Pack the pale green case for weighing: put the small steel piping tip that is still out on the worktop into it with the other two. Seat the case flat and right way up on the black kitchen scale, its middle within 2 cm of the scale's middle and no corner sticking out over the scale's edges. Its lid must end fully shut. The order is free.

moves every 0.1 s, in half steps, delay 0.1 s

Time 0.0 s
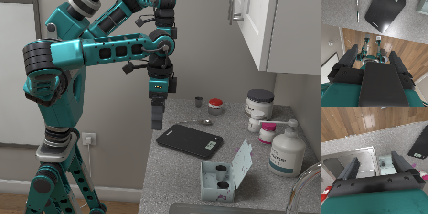C525 R503629497500600500506500600094e432582480 L506620596500600500494500400094e477577662

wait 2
R501500496499502497500
R505500491497506495500
R508500488498512493500
R510500482497516489500e485496499
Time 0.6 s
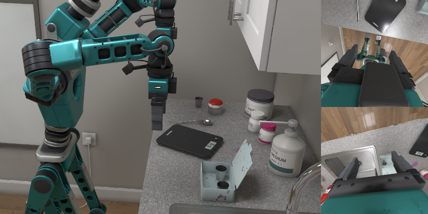C525 R504629496502600499510501600094e432583480 L506620596500600500494500400094e477577662

R512502477497518484500e479494499
R514500471496522482500e478496497
R518500466496526480500e476496496
R519498462497528476500e472498495
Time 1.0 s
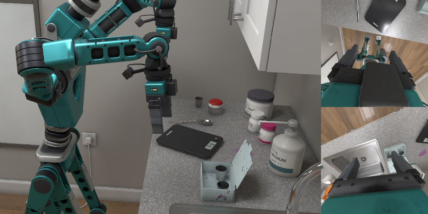C525 R507629490514599495525501597094e428582479 L506620596500600500494500400094e477577662

R519496456497530472500e466500493
R518494451500534468500e464500494
R519494449501534466500e462502494
R518492447504536463500e460504493
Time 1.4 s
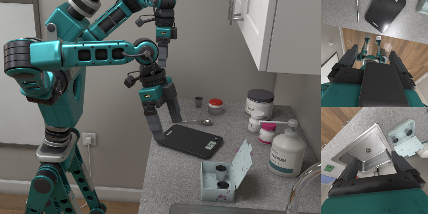C525 R511628480534593488548494588094e421581478 L506620596500600500494500400094e477577662

R518488447507536460500e456506492
R515486448509534459500e456510492
R512486449513532456500e454514493
R511486453515530454500e452516493
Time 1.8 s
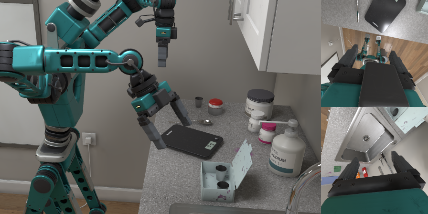C525 R515626468557580482564471571094e412583476 L506620596500600500494500400094e477577662

R509486461520528452500e452520493
R506486468525522451500e452524493
R506482477528516448500
R515468488525508443500
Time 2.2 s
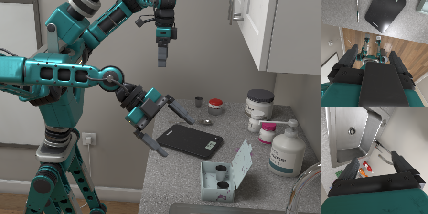C525 R517622460579558480559437551094e401588475 L506620596500600500494500400094e477578662

R530446499509492440500
R543424510485478442500
R547414518465472446500
R541418518457472450500
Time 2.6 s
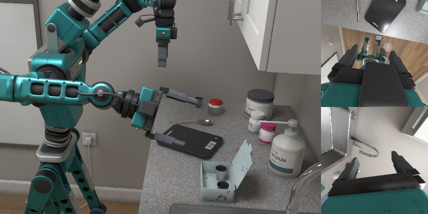C525 R524609461598519490521419555094e396597471 L506620596500600500494500400094e477578662

R529434516456474454500
R519462513459478459500e526564477
R517498512464478467500e528576478
R521530520470476475500e535576482
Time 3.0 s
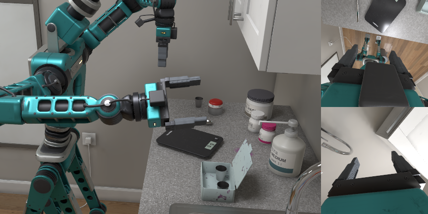C525 R530598464598485509484440578094e402609466 L506620596500600500494500400094e477577662

R528556537472472482500e545574485
R535570560471468486500
R538582582469464492500
R537590599465460497500e566554503
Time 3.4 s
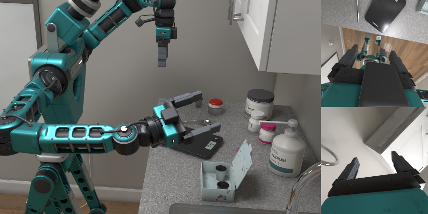C525 R537611475591478536458461582094e412625463 L506620596500600500494500400094e477577662

R531592609461456502500e567534507
R526594618459454503500e574520512
R520598618458454507500
R511598613454454510500
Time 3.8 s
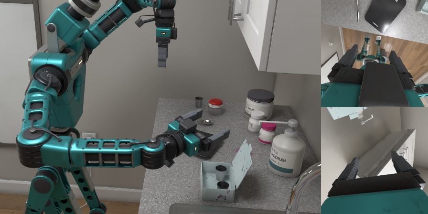C525 R543632500573494568432484571094e427634465 L506620596500600500494500400094e477578662

R503598600452456512500
R497594585449458513500e568490524
R494590570449462513500e565482526
R489582551449464513500e556482527
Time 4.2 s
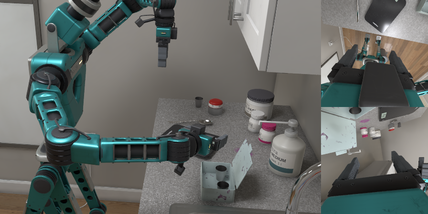C525 R544653521545528584412499547094e443635470 L506620596500600500494500400094e477577662

R489576532449468515500e556478529
R491564516449472513500e548476528
R491554503451476513500e546472528
R492544491454480512500
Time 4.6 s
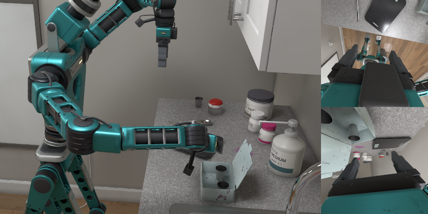C525 R541669527521563575403504524094e455631476 L506620596500600500494500400094e477577662

R495532484456484511500
R499524479461486508500
R499518477464490507500
R499510477468492506500
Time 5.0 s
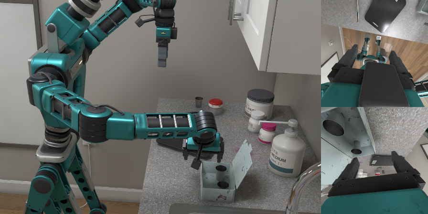C525 R540675523508585553401502511094e463626482 L506620596500600500494500400094e477578662

R501504479473494504500
R502502482480496504500
R501502485486498504500
R501500492491498501500
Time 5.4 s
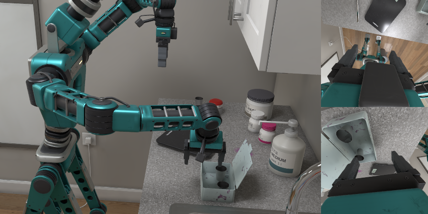C525 R540676519503593537400500507094e466622485 L506620596500600500494500400094e477578662

hold
R500500500
hold
hold
R498522499500500500460
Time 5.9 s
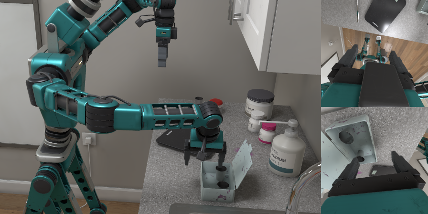C525 R541676518502594534400500506094e467621486 L506620596500600500494500400094e477578662

R498546499500500500460
R499554497500500500460
R499548497500500500460
R500540500500500500460
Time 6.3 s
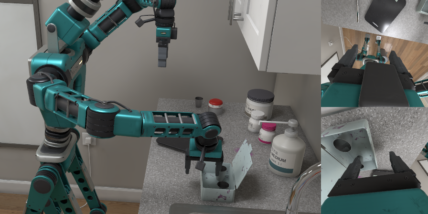C525 R540686518502594534400500506079e467625486 L506620596500600500494500400094e477578662

R500530500500500500460
R500518500500500500460
R500506500500500500465
hold
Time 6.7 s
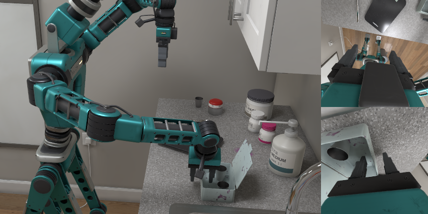C525 R540691518502594534400500506043e467628486 L506620596500600500494500400094e477578662

R500500500500500500461
hold
hold
hold
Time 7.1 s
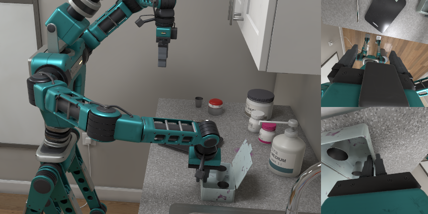C525 R540691518502594534400500506008e468628486 L506620596500600500494500400094e477578662

hold
hold
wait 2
R500484500500498500500 L511512518501498498500
R500468500500494500500 L523526539500494494494
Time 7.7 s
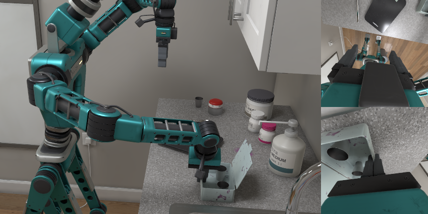C525 R540691518502594534400500506007e468628486 L507620596500600500494500400094e477578662

R499456504501486498500 L532540561501492492500
R497454509501478498500 L539550574501492492490
R492464523500472500500 L546554578501490490500e496522564
R490474543500468500500 L547554581501490490496e491520560
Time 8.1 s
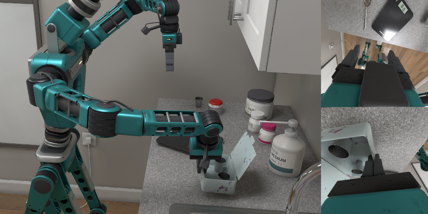C525 R539682519498594534400500493007e468625487 L514630610506600501500501400084e477582673

R486488561500466500500 L545554582501490490500
R485496571500466500500 L545554582502490488496
R484500573500464500500 L546554583502488488500
R483502572501464498500 L546554583501488490496
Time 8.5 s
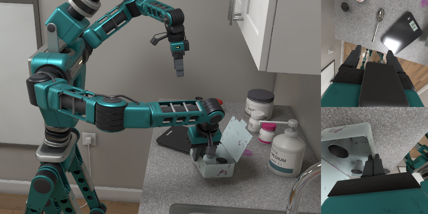C525 R536680533488594532405500467007e472623491 L525642628515599503508501400076e475588686

R483502572501466498500e522492530 L545554580501490490500
R483500572500466500500 L545554580502490488496e487528540
R484500573500466500500 L543556580502490488500e486528535
R484500573501466498500 L542560577501490490496e489532532
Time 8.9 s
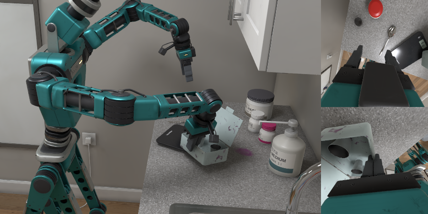C525 R532680549480594528418500443007e477622499 L535654646522597505516501401068e473595696

R485500571501466498500 L541566573501490490500
R485500571502466501500 L539568568502490488497
R484500566502468501500 L532566557502490488500
R486500561500470500500 L525556544501492492500
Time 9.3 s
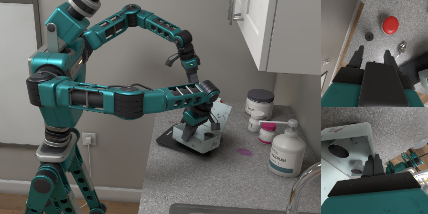C525 R529681565474594522435500424007e483622509 L543669662529595508524501403061e471603703

R490500549500476500500 L516536528500494494500
R492500537501482498500 L508520513
R494500523501488498500 L501508503
R498500514500494500500
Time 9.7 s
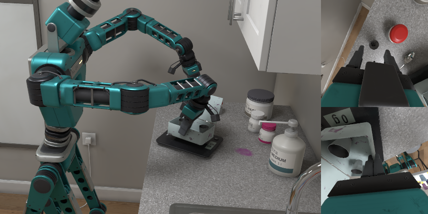C525 R527681575471594517450500414007e486622518 L546677667533594509527500404061e471607705

R498500506502498501500
hold
hold
hold
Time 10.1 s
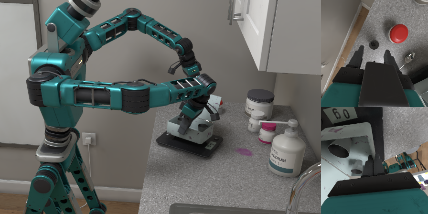C525 R526681576470594517451500413007e486623519 L546677667533594509527500404061e471608705

R502508501500498500500 L508522503500500500494
R503518499500496500500 L515544505500500500491
R503520499500496500500 L517550506
R502518501 L515546505e512528496
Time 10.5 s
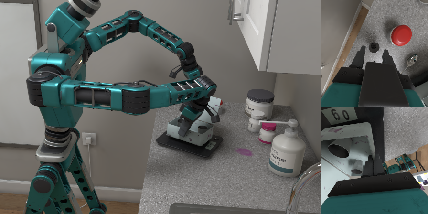C525 R527683576470594516453500412007e486624520 L548683668532594509527500404052e472610704

R500514500 L511538504e512528496
R500512500 L509530503
R500508500 L506516502
R500504500
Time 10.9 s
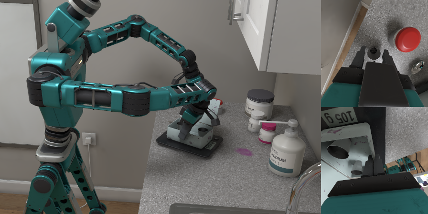C525 R527686576470594516453500412007e487625520 L551691669532594509527500404052e475615703

hold
R500500500498498499515 L500500500500500500460
L500500500500500500460
R500500500500500500500 L500500500500500500460
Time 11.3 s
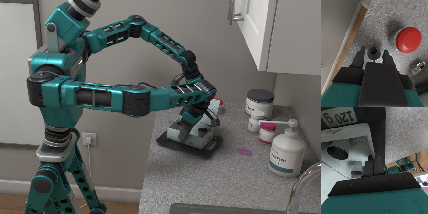C525 R527687576470594516454500411010e487626521 L551691669533594509527500404052e475615703

L500498500500500500460
R500500500 L500498500500500500460
hold
hold
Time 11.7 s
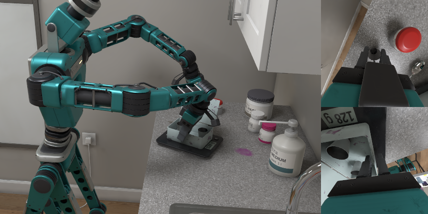C525 R527687576470594516454500411022e487626521 L551691669533594509527500404036e475615703

hold
R500476500 L500478500
R500450500500500500506 L501454498500502500500
R499438497 L501434496500510500500
R497438491500500500512 L499424491500518500500
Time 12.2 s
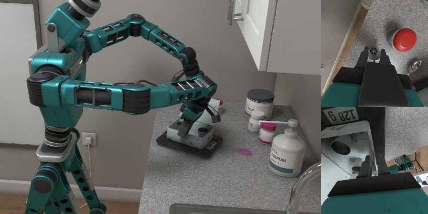C525 R527681576470594516454500411022e486623520 L551686669533594509526500404036e474613703

R489446469 L495422471500522500500
R481458443500500500508 L490424446500524500500
R474468420 L488430427502524501500
R468474405499500502507 L486438415502524501500e514464469
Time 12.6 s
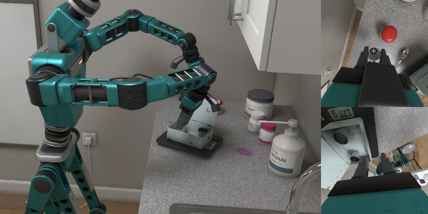C525 R524669569470594516454500411042e484617513 L550669662534594503511499401036e472608703

R467474401 L485440411500524500500e513462466
R466476400500500500507 L483440410500526500500
R467476403 L483442410500526500500
R468476405499500502504 L483442410500524500500
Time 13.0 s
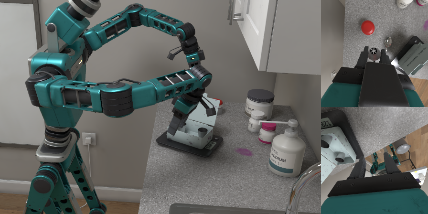C525 R517664547470594516453500412056e474615495 L547655643534594498492501400036e475600696

R475480422 L484446408497524501500
R483486444 L483452406498524499500
R490492472 L482464401500526500500e519476443
R496498492 L483474399500526500500e521480437
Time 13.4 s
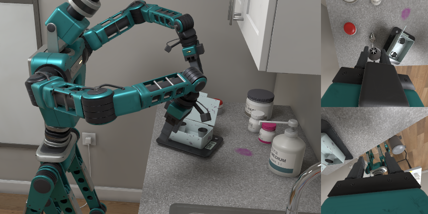C525 R512659530470594516453500412060e465614485 L543643623533594491473500404036e480595686

L482494401500528500500e522492440
L483516406498526499500e522504446
L485542419498518499500
L487566432
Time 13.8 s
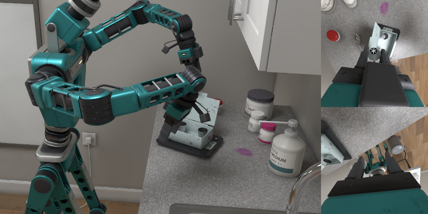C525 R511659529470594516453500412060e464614484 L539641601530594485454500411036e485593672

L490584446500502500500
L492594460500502500500
L495588471
L495572477
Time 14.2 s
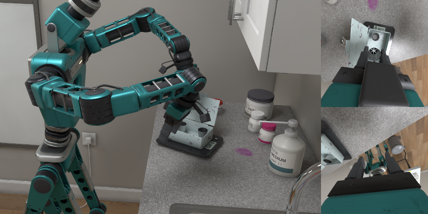C525 R511659529470594516453500412060e464614484 L537659588530594484451500413036e490599664

L496546486e507514485
L498526493
hold
L500502500
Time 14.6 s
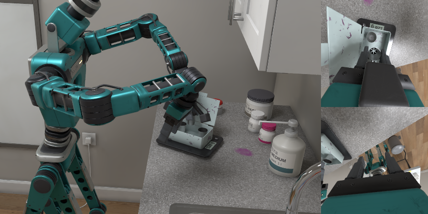C525 R511659529470594516453500412060e464614484 L536670584530594483450500413036e492604660

hold
L500500500
L500504500
L500518500
L500534500
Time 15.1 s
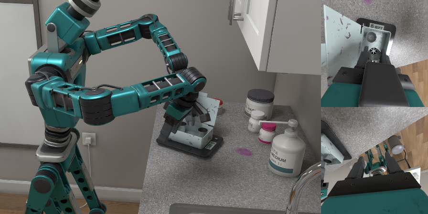C525 R511659529470594516453500412060e464614484 L536671584530594483450500413036e492604660

L500544500
L499544502
L500534500
L500526500
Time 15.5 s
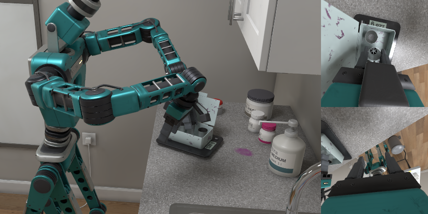C525 R511659529470594516453500412060e464614484 L536681585529594483450500413036e493608660

L500522500
L498520499500500500511
hold
L500502500
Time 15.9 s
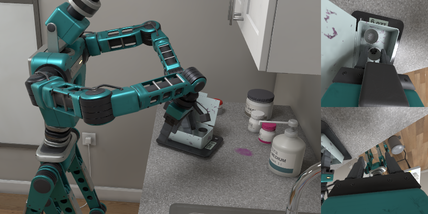C525 R511659529470594516453500412060e464614484 L536685584530594483450500413036e494611659

hold
hold
hold
hold
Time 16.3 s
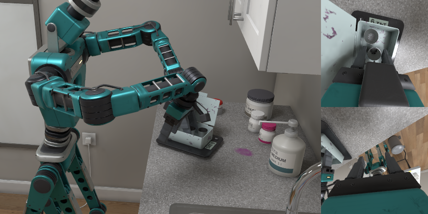C525 R511659529470594516453500412060e464614484 L536685584530594483450500413047e494611659

hold
L500476500
L502450501500500500491
L504430508
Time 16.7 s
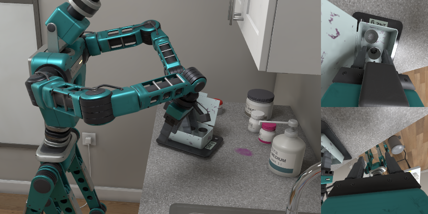C525 R511659529470594516453500412060e464614484 L536681585530594483450500413047e494610659

L510420516500500500482
L520414530e484460524
L526414542500500500492
L529416545
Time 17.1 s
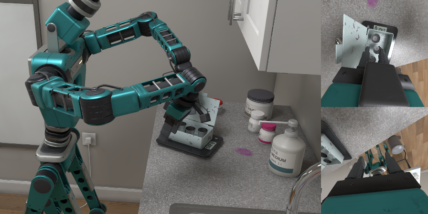C525 R511659529470594516453500412060e464614484 L539664589530594483450500413025e491602663

L531426548500500500489
L534450556
L538474563500500500487
L537492561
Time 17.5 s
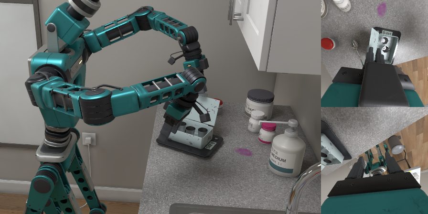C525 R511659529470594516453500412060e464614484 L546650601530594483450500413006e488598670

L531508552
L518528533
L508542515
L501540498
